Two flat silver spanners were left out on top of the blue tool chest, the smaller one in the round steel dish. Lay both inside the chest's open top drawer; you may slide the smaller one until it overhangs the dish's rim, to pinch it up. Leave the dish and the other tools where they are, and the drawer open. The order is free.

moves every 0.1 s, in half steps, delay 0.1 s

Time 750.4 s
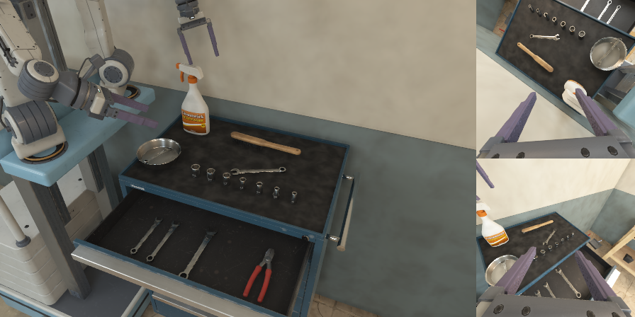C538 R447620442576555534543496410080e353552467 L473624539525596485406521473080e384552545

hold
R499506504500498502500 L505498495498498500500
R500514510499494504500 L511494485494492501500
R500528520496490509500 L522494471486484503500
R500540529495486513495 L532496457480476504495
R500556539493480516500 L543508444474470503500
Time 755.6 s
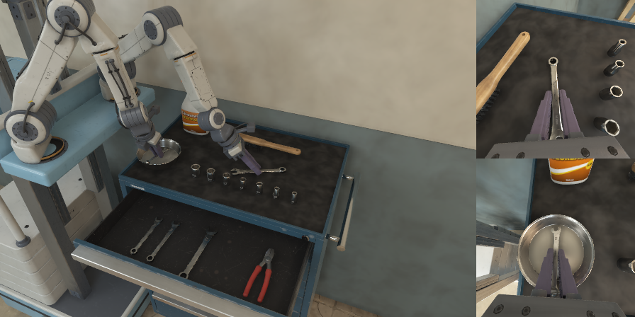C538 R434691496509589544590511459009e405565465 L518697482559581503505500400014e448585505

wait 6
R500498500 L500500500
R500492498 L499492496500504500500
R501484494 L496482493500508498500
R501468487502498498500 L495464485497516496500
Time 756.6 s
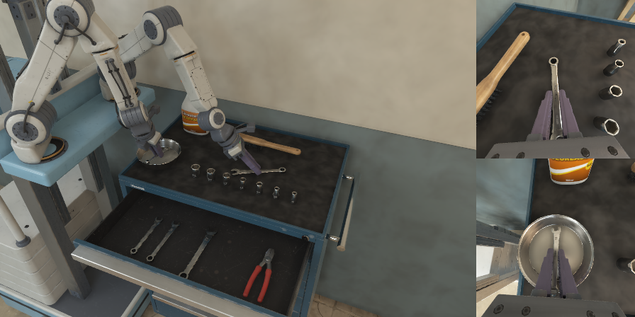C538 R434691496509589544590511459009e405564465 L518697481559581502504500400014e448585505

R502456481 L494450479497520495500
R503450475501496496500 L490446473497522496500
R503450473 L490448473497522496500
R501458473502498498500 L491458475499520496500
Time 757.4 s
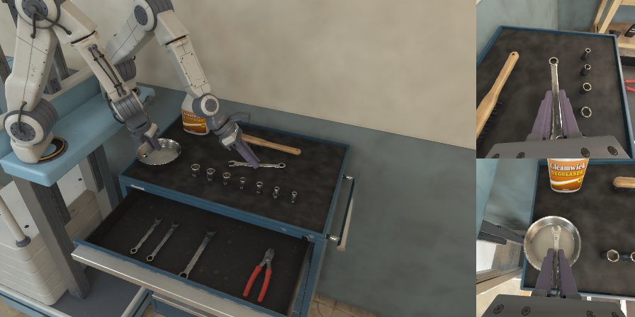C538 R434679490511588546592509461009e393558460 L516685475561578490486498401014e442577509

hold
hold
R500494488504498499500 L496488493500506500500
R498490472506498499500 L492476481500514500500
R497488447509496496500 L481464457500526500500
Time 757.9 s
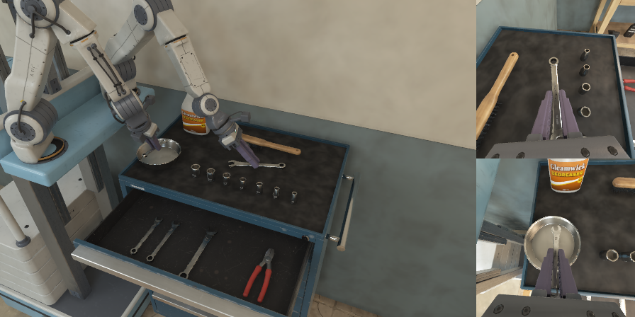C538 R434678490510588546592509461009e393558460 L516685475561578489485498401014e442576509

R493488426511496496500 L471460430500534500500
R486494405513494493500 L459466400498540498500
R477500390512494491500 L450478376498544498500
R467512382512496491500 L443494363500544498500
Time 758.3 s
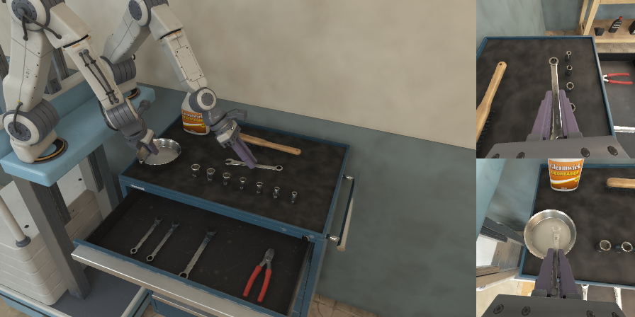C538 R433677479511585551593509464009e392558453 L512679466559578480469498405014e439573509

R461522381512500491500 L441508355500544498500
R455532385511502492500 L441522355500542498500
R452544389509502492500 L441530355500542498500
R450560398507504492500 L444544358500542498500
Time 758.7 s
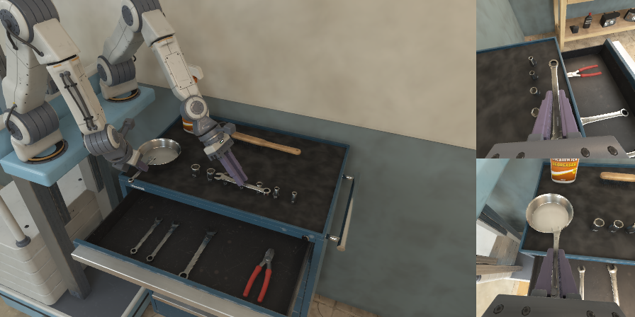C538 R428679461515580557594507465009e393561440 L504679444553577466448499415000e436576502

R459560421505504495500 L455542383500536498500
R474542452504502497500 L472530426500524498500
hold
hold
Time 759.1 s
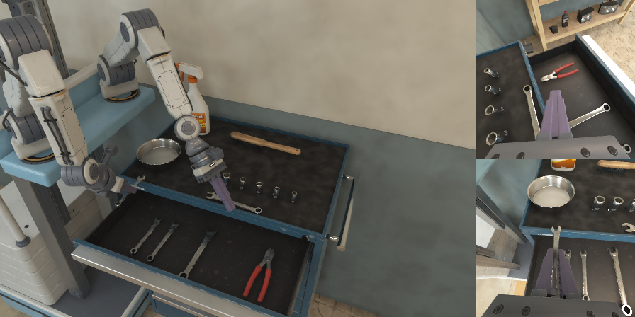C538 R422688447519578560593505464009e395568424 L496686425547577457432500426000e436584493

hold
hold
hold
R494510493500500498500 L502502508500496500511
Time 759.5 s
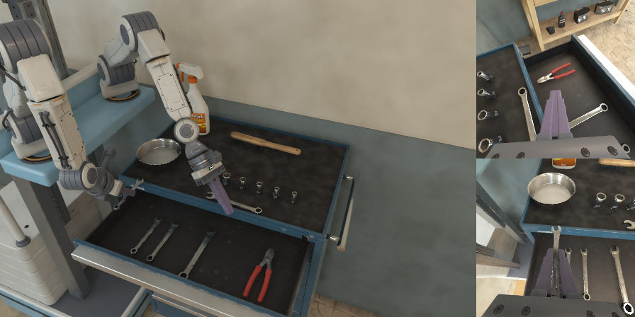C538 R421688446519578560593505464009e395569423 L496686423546577455431500428000e436585492

R488524484499502496500 L501504516500492502523
R486550481497502496500 L502508528502488502500
R487576484495502497500 L504510538503484504500
R488598492496502501500 L506512550503478504500
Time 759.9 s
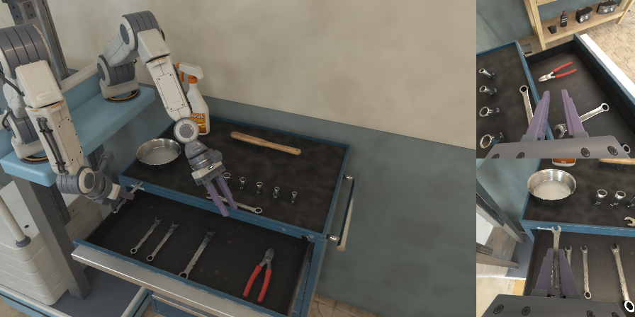C538 R420692444520578560593504463009e396571419 L496687425547577457433499426023e436584493

R487608499496504503500 L508514558503474505500
R488606502499504506500 L508514558505472505500
R491596504502504510500 L506514556505474503500
R493582506504504511500 L506512550505476503500
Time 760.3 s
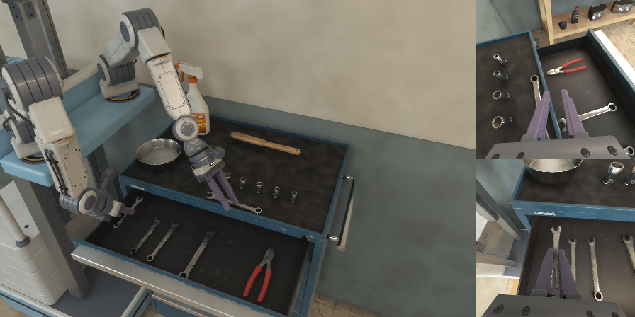C538 R418707444521578559592504462009e403584409 L497689433550579464443499418023e436583494

R493566506504504511500 L505510546502478502500
R495550505504504509500 L506508538502482502500
R496536503504502507500 L505506532500484502500
R497526505503502505500 L503504524500488502500
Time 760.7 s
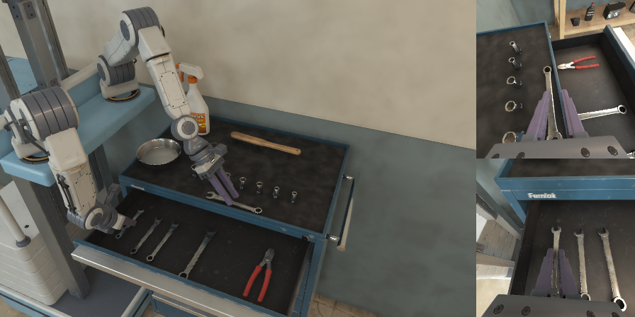C538 R417719444517578560591510460009e408596404 L498691440553580472453500412023e436582495

R498518502 L502504518500490502500
R498512502
R500508500500500502500 L501502506
hold
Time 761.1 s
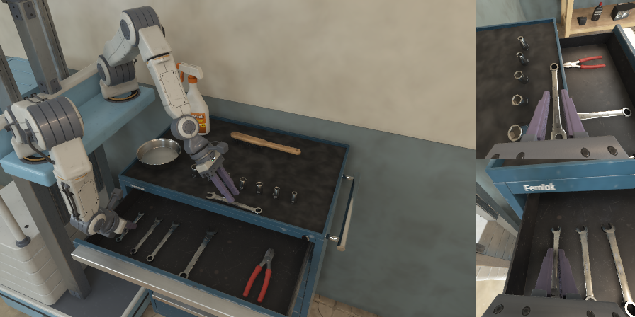C538 R417723445516578561591513460009e410600402 L498691444554581476459500409023e436582495

hold
hold
hold
R500500500500500500516 L500502502
R500498500 L501508504
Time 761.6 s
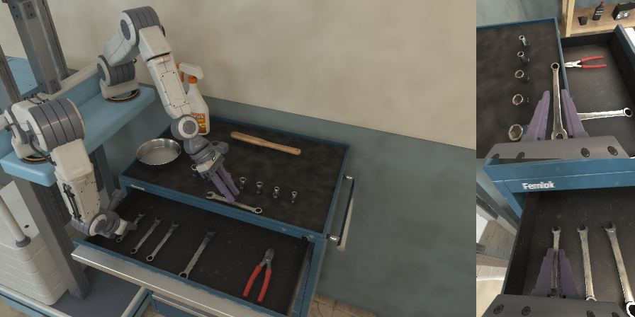C538 R417723445515578561590514460009e410601402 L498691444554581476459500409023e436582495

R502488500500500498500 L501514504
R504472497497500495500 L501520504
R507448494492498489500 L501520504
R511424492489498488500 L500520502
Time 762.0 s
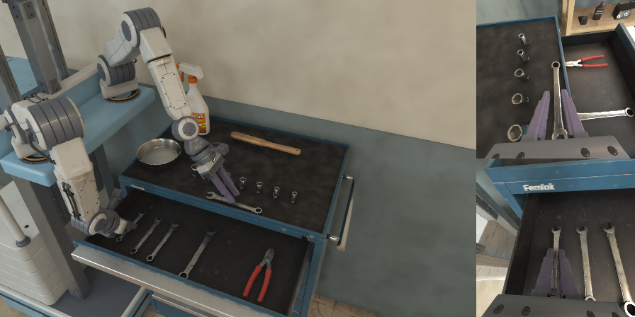C538 R417722445516578561591513460021e410599403 L498693444554581476459500409023e436583494

R514398491488498490500 L500518502
R517382492491498494511 L500514500
R515382495494500499500 L500510500
R512392498497500505517 L500508500
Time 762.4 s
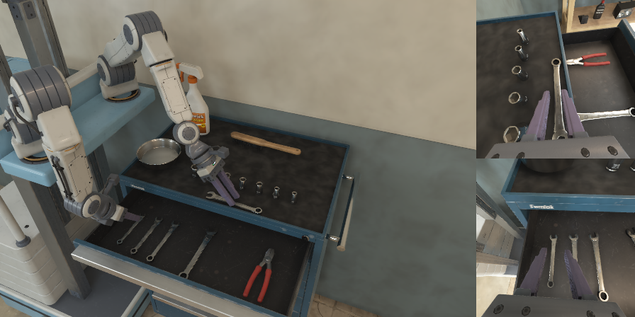C538 R419708443520580556591505460036e404584410 L499696445554581476459500409023e437585493

R508412498500502508500
R506430501502502510517 L500504500
R506450499
R504466499503500505500
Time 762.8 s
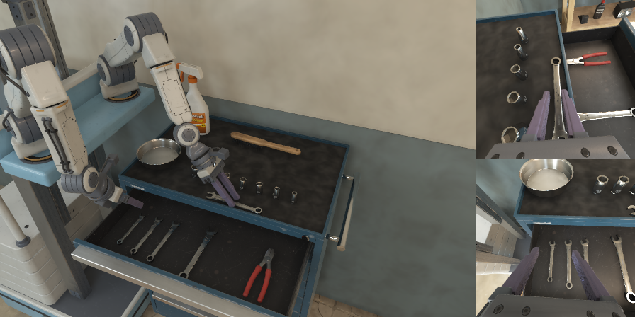C538 R421693443518582555591507459070e396570422 L499697445554581476459500409023e438586493

R502480500
hold
R502496500500500502500
L498504500500500500477
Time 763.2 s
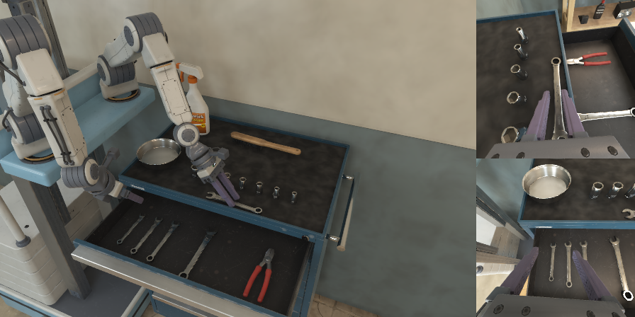C538 R421688443516582556591510459070e394567425 L499697445554581476459500409023e438586493

hold
hold
R500500500
hold
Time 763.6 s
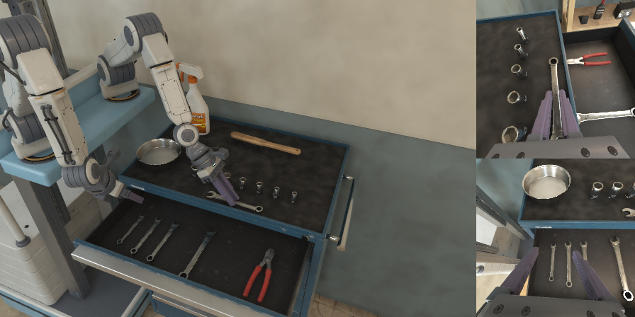C538 R421688443516582556591511459070e394567425 L499697445554581476459500409014e438586493

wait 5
L500500498
L500494498
L500482498
L500466498
L500452498500502500500
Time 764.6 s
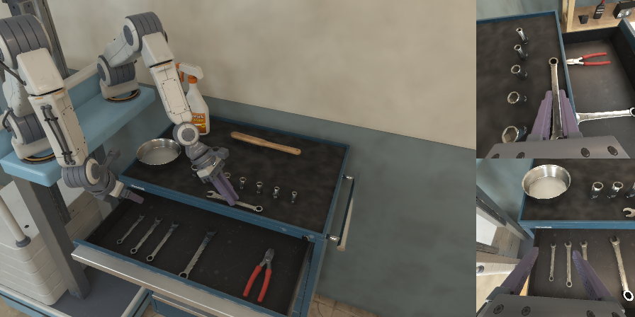C538 R421688443516582556591511459070e394567425 L499696445554581476459500409014e438585493

L496448493500504500500
L493452487500506500500
L492462481500508500500
L492472481500508500500
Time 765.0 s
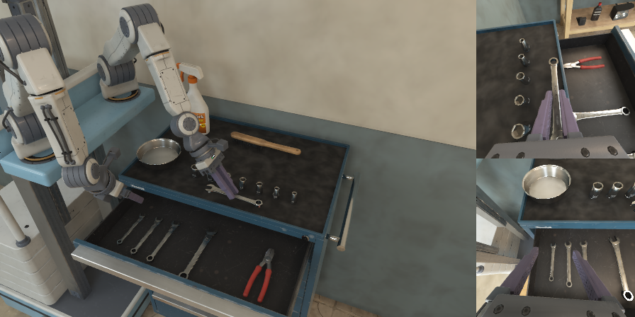C538 R421688443516582556591511459070e394567425 L498688443553581475457500410014e435581496

L495482487
hold
hold
hold
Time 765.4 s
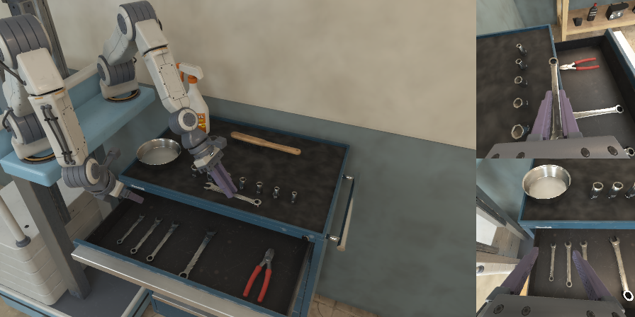C538 R421688443516582556591511459070e394567425 L497686441552581473455500411014e434579497

hold
L494498483500506498500
L488500462498514498500
L477504431497524496500
L470512406497532496500
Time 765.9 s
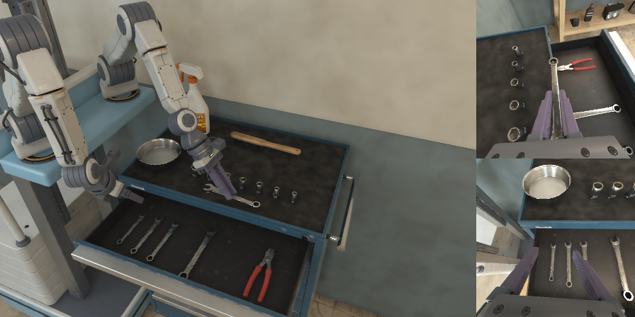C538 R421688443516582556591511459070e394567425 L496686438552580471451500413014e434579496

L471530392497540496500
L472550387497546496500
L479570392499550496500
L485584397501552496500
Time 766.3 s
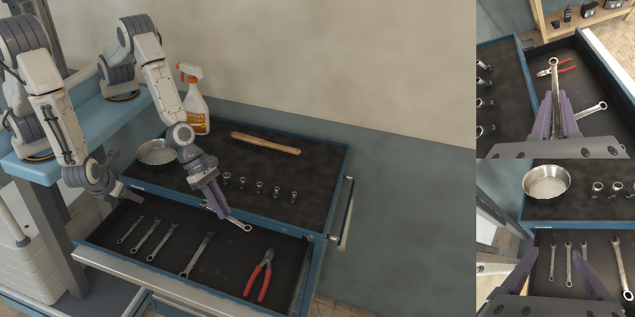C538 R421688443516582556591511459070e394567425 L492691422546579460434500425014e434586490

L488592404503552493500
L491596410505552493500
L495592426505548493500
L500588441505544495500
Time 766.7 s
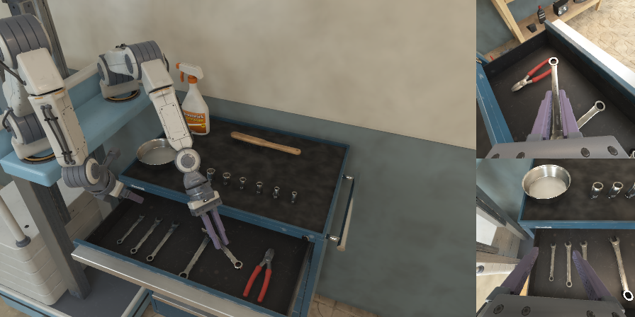C538 R421688443516582556591511459070e394567425 L490705407535579450416504447014e438601483

L506576460505538497500
L510566478506530499500
L510554490506524499500
L510542498504518501500
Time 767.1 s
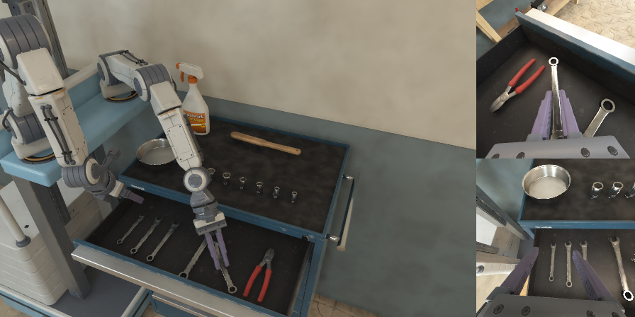C538 R421688443516582556591511459070e394567425 L490718401526580446407507465014e442616479

L506530501
L505522503502508502500
L503516504
L502510502502504500500
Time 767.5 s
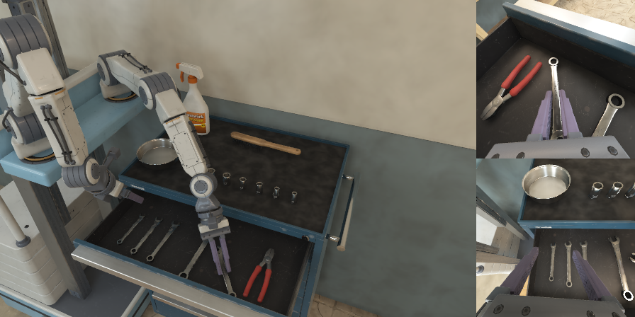C538 R421688443516582556591511459070e394567425 L491723401522581446404507471014e444622480

hold
L500502500
hold
hold
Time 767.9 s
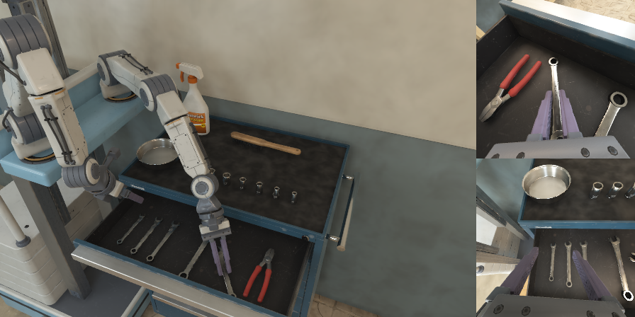C538 R421688443516582556591511459070e394567425 L492724401522581446404507473014e445624480

hold
hold
L500502502
hold
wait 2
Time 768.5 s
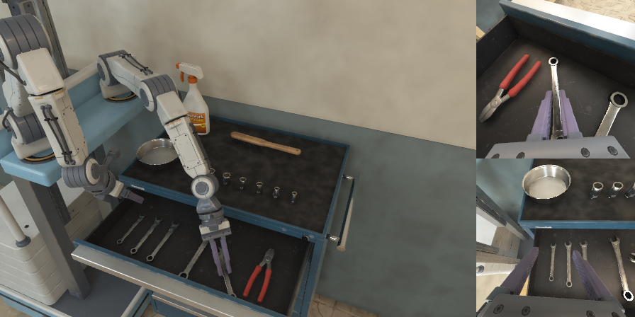C538 R421688443516582556591511459070e394567425 L492724401521581446404507473014e445624480

L498502502500500500515
hold
hold
L498502502
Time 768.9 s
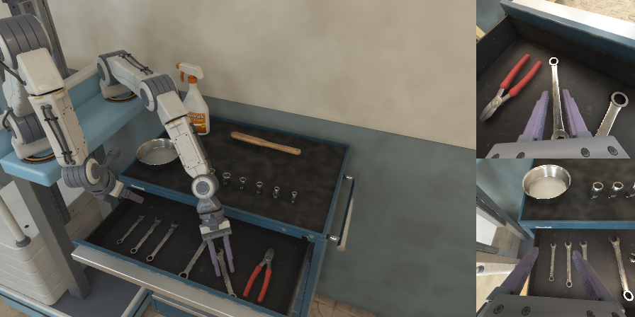C538 R421688443516582556591511459070e394567425 L492724401522581446404507473029e445624480

L498500500
L496494499
L495482495
L494458489501502504500
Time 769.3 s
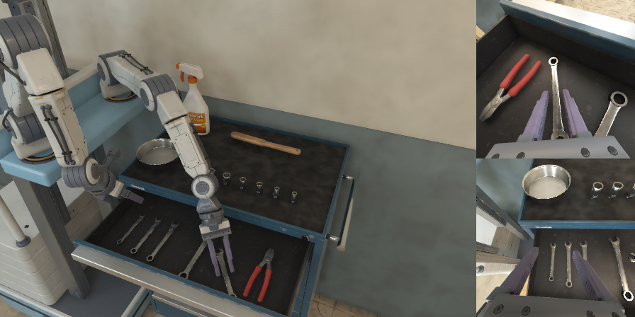C538 R421688443515582556591511459070e394567425 L491723401521581446404507473029e445623480

L493430485501502506500
L496404489501506506500
L499386496501508506511
L503382504500508502500
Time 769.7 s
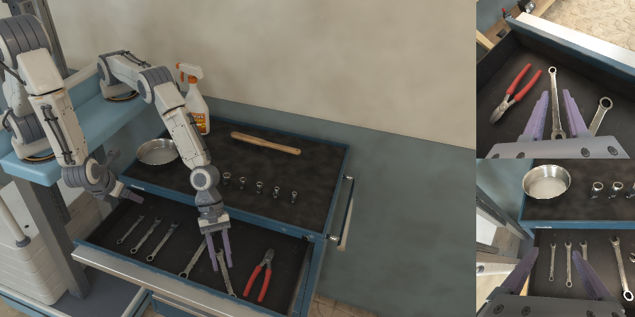C538 R421688443516582556591511459070e394567425 L490713399518582446403505475034e444618480

L506388507500508498515
L504404507501508494500
L503418505502508491515
L503438504502506491500
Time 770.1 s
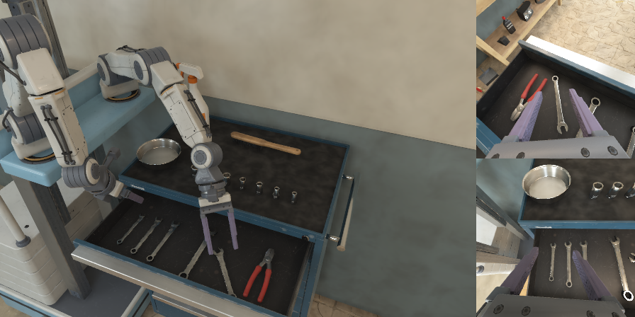C538 R421688443515582556591511459070e394567425 L491696400517582445402506479068e443605484

L502454502502504491500
L500472502
hold
hold
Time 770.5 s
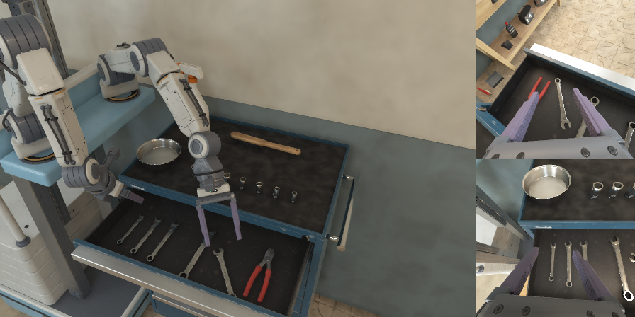C538 R421688443516582556591511459070e394567425 L491689400519582445402510481070e441600485

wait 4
L502500498
hold
hold
hold
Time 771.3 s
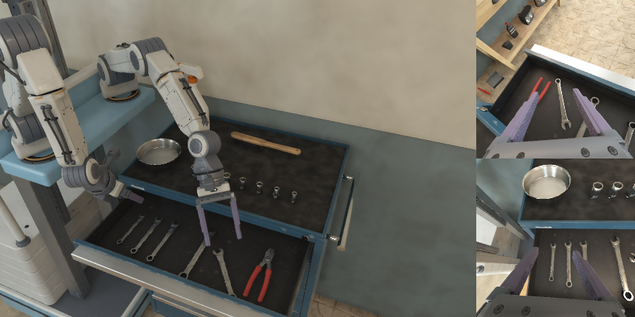C538 R421688443516582556591511459070e394567425 L492688400519582445402511481070e441599485

hold
hold
hold
hold
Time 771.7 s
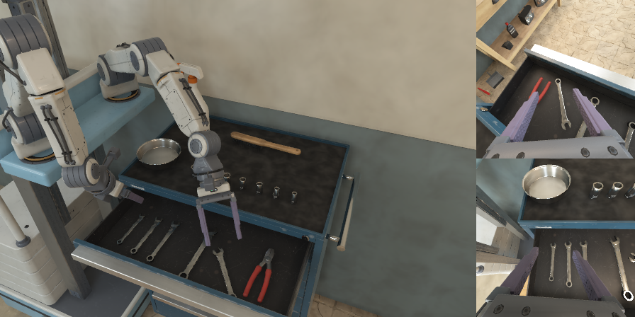C538 R421688443516582556591511459070e394567425 L492688400519582445402511481070e441599485

hold
hold
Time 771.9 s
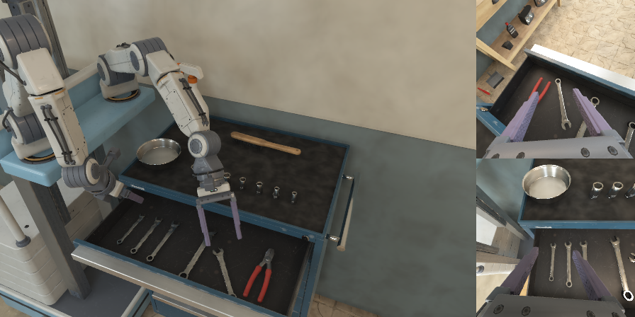C538 R421688443516582556591511459070e394567425 L492688400519582445402511481070e441599485

hold
hold
hold
hold
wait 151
done
